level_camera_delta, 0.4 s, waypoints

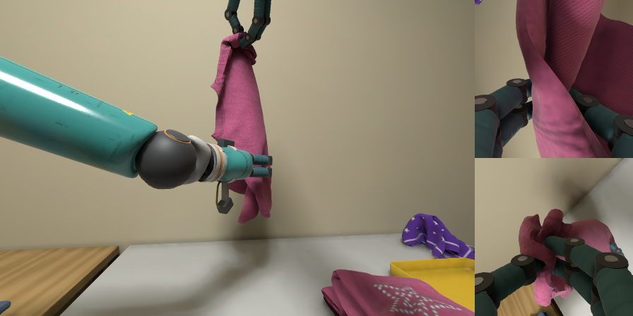R 19 -258 431, -7 77 63, 79 43 -44, 0, tips 0 -12 143, 12 -1 145, -12 0 146. L 44 19 440, 56 7 82, -83 -1 56, 13, tips 0 16 145, 12 -14 147, -12 -14 147. Base. Head -6 0. Camera 310, 0 0 100, 100 0 0

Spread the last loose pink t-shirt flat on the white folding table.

R500500500500500500500t500524486i500482488m500479487 L500500500500500500487t500492500i500509500m500509500
